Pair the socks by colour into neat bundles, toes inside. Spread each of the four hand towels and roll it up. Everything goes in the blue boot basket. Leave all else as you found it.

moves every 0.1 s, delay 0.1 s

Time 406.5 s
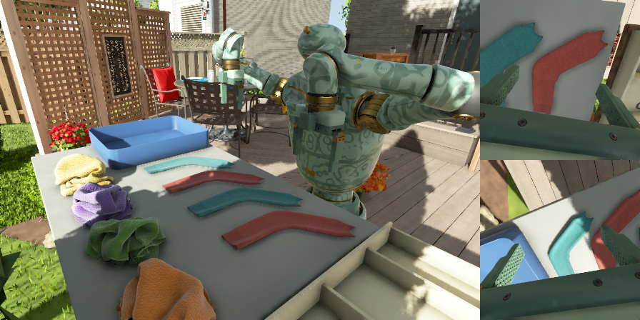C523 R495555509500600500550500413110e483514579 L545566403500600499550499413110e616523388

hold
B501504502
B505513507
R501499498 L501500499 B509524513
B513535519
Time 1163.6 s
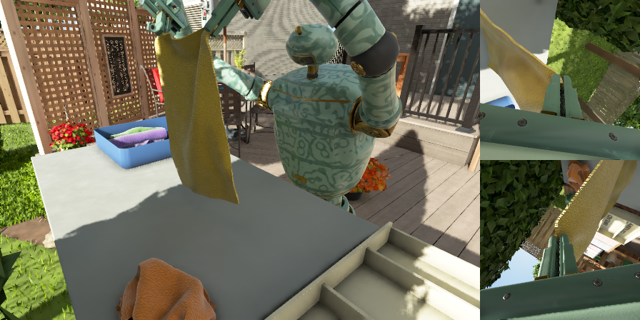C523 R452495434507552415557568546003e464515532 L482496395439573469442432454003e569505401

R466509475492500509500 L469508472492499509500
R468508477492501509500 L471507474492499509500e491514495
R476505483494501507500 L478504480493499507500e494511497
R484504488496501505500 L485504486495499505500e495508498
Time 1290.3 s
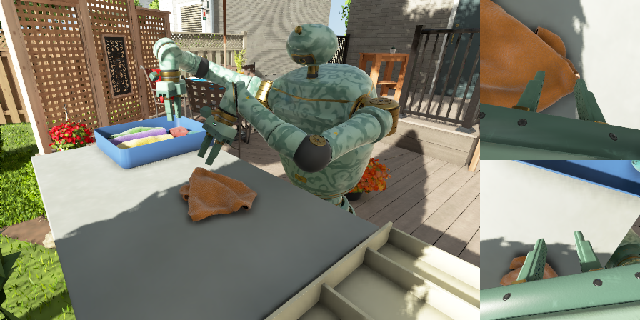C523 R444562490502600497537502593040e459524560 L474582446457589486448488585043e545559405

L503494482498512493500
L502497478497513492500
L502497478497514492500
L503497479497514492500
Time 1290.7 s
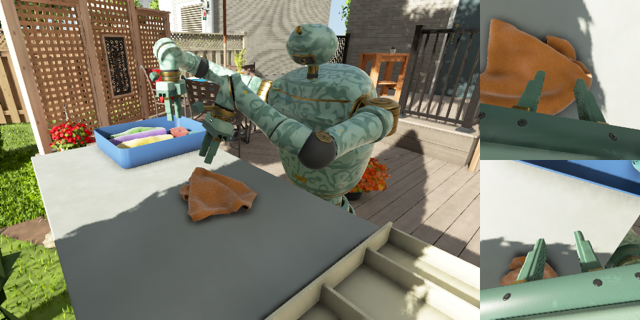C523 R444563490502600497537502593040e459524560 L474580437465593490465497594043e547558402

L503497479497513493497
L502497479497513493497
L502497478497513492500
L502497478497513492500
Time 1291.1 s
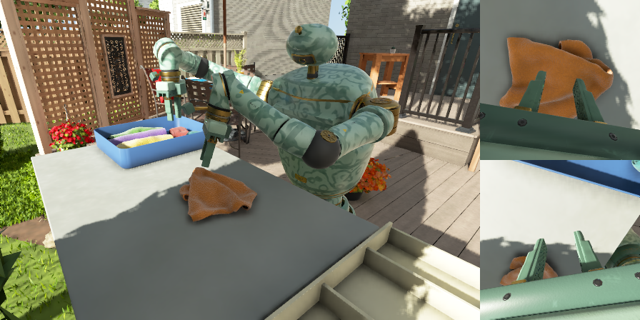C523 R444562490502600497537502593040e459524560 L475579428475596493486504599040e548556400

L502497478497513493500
L501501479498513494500
L500506479499514494500
L499508479499514494500
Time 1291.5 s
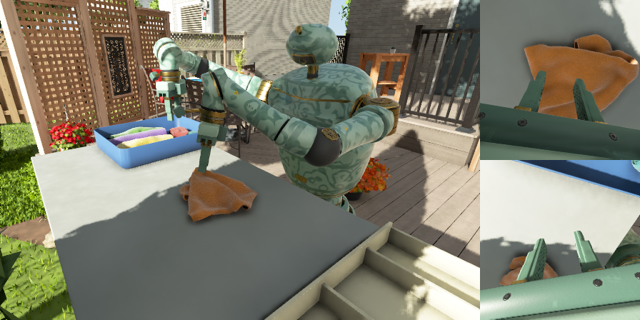C523 R444562490502600497537502593040e459524560 L475580418483598494507507599040e548556401

L499507479498514495497e498501502
L499507479498514495500e498499502
L499507480499514495500
L498508479499514495500
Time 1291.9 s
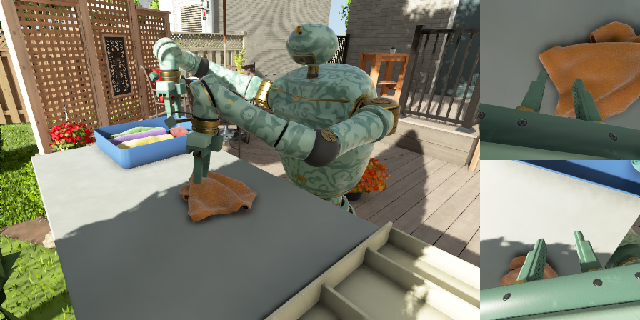C523 R444562490502600497537502593040e459524560 L475584409491599496529507595037e547557402

L498507480499513495500
L500504488499508497500
hold
hold
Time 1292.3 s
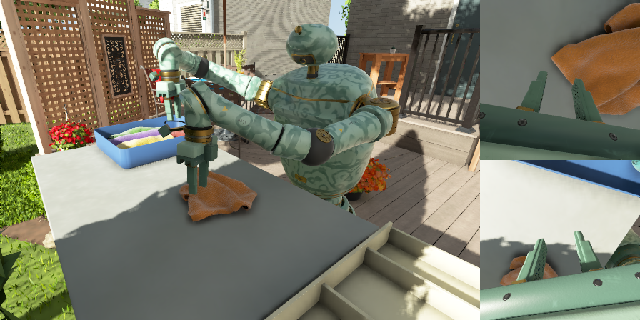C523 R444562490502600497537502593040e459524560 L474586403495600496542506591037e545557404

hold
L499508507500499499492
L497516514501499499483
L496518516501500499500
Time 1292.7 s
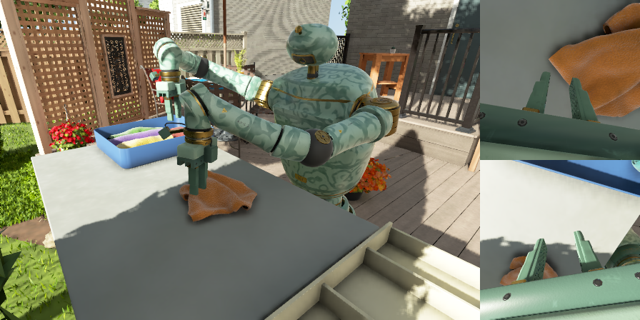C523 R444562490502600497537502593040e459524560 L474590406496600496541505591020e545559405

L496518517501500499492
L497518516
L497517515
L498514510501500500500
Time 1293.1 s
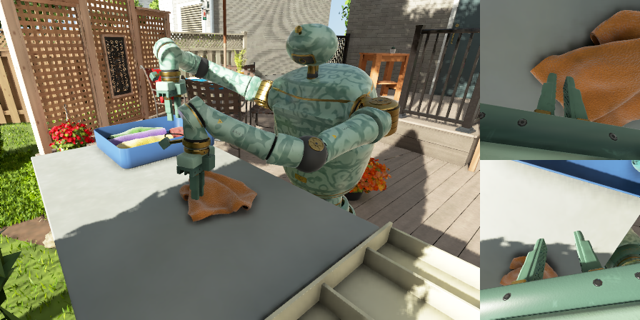C523 R444562490502600497537502593040e459524560 L472598413497600497541504591012e543564408

L499511505
L500509502500500500500
L501509502
L500509502
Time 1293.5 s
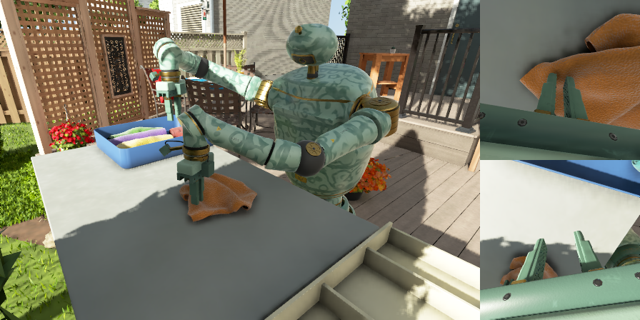C523 R444562490502600497537502593040e459524560 L472603415497600498541503591012e543567409

L500508501
L500505501
hold
hold
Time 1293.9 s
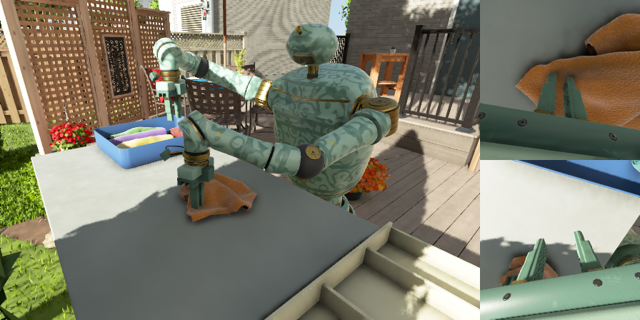C523 R444562490502600497537502593040e459524560 L471605415497600498541503591012e543569410

L501499500
hold
L501500500
hold
L499501504
L496501508
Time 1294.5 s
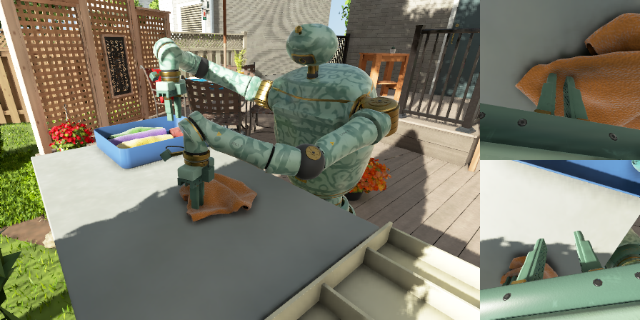C523 R444562490502600497537502593040e459524560 L471606415497600498541503591012e543569410

L495501511
L495500511
L496500510
L495501510
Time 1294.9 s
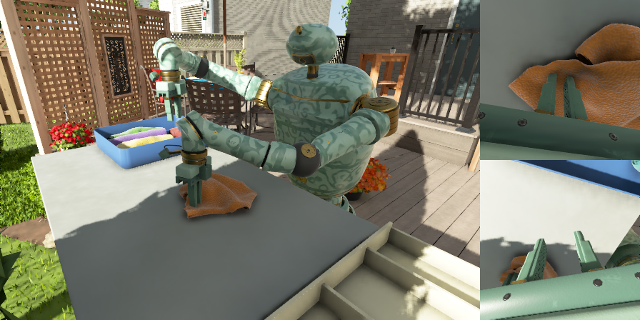C523 R444562490502600497537502593040e459524560 L469606420498600498541503591012e541569413

L495501510
L495501510
L495501510
L495500511
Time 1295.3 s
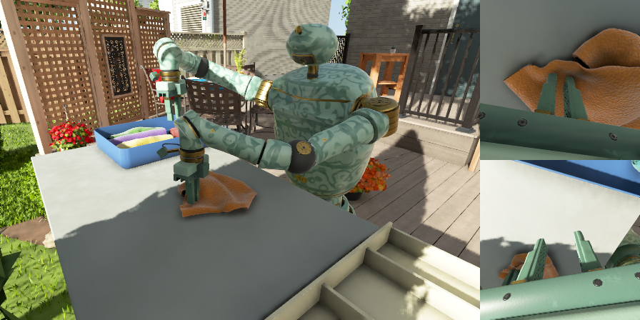C523 R444562490502600497537502593040e459524560 L467607424497600498541503591012e539568417

L495500511
L495501510
L495501510
L496500510
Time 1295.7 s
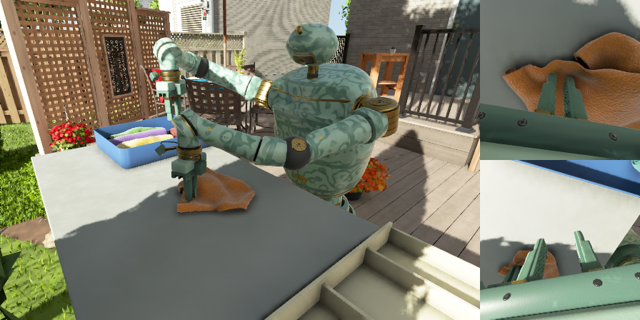C523 R445562490502600497537502593040e459524560 L464607429497600497541503591012e537567421

L498500507
hold
hold
hold
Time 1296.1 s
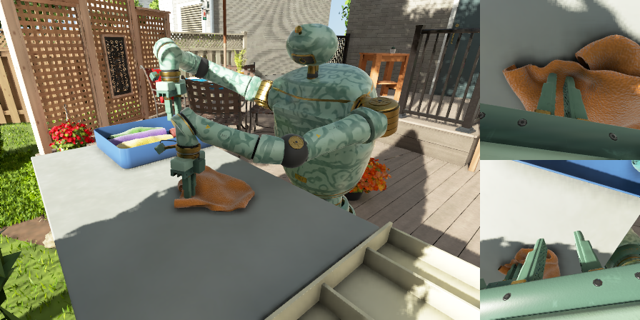C523 R444562490502600497537502593040e459524560 L464607430497600497541503591012e536566422

hold
L500491498501501500507
L499482495501502500513
L499478495500503500500
L499479495500503501505
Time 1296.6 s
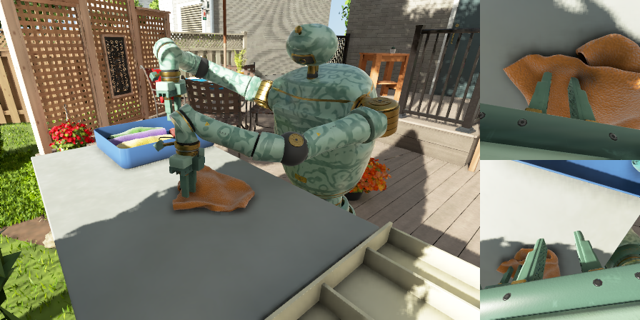C523 R444562490502600497537502593040e459524560 L463602429497600498543503590025e535562422

L499485491500503502500
L498492487499503504505
L498495485499503505500
L498495486499504506505
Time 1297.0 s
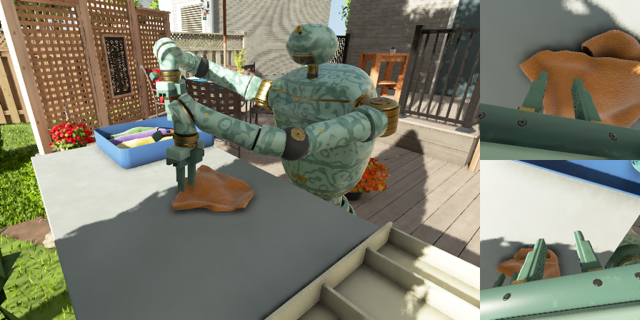C523 R444562490502600497537502593040e459524560 L462597425493600498547505588035e537561419

L498495486499504506500
L498495487499503505500
L499497492
L500499498
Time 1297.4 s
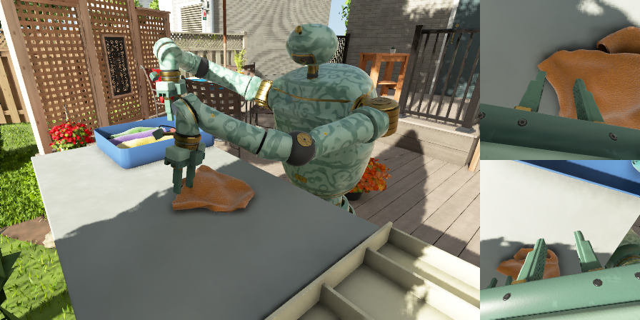C523 R444562490502600497537502593040e459524560 L461595419485599497551510586040e539562415

hold
hold
R501499498 L506494498501493500500
R501500496 L510489497502486500500
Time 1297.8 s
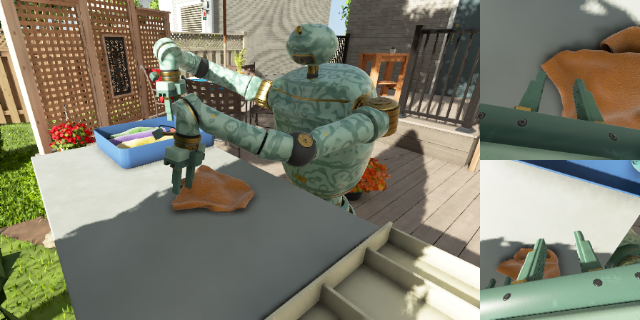C523 R444562490502600497537502593040e459524560 L462594418485599497547509588040e539562414

R501500495 L512488496502484499500
R500500496500501500500 L512488496502483499500
R500500496 L512488496502483499500
R501500495 L512489496502484498500
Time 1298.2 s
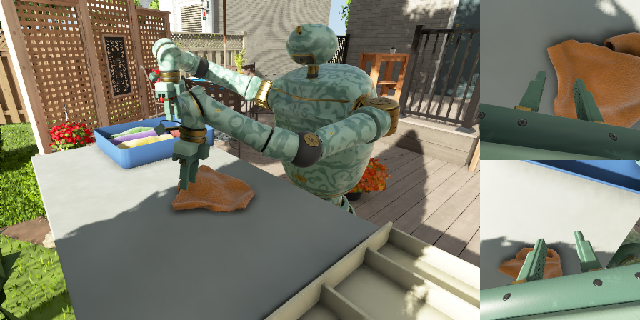C523 R444563487502600497538502593040e459524558 L467589416487599497523506597040e542560409

R501500495 L512488496503484498500
R501501496 L512488496503483499500
R501501496 L512488496502483499500
R501500496 L512488496502483498500
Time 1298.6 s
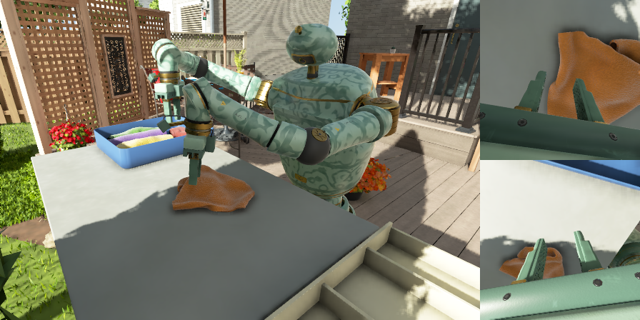C523 R444563485502600497537502593040e458524556 L472584414490599497498503600040e545556405

R500500496500501500500 L511488496502483498500
R500500495 L511489496502484499500
R501501492 L512492497502483499500
R502503490499500500500 L514496497502482499500
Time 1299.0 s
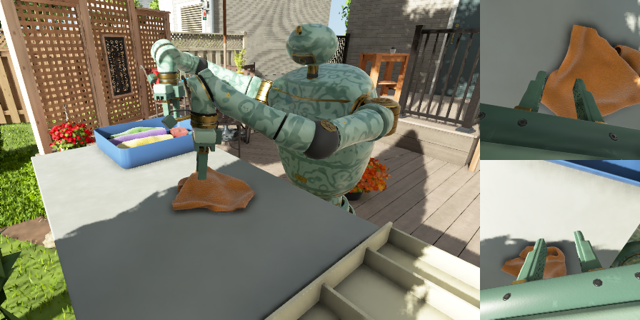C523 R444564483502600497538502592040e458524553 L476580412492600497472500596040e548550400

R502503489 L514497496501482499500
R502503489499501501500 L514497496501482499500
R502503489 L514497497502482499500
R502503489498501500500 L514498497502482499500
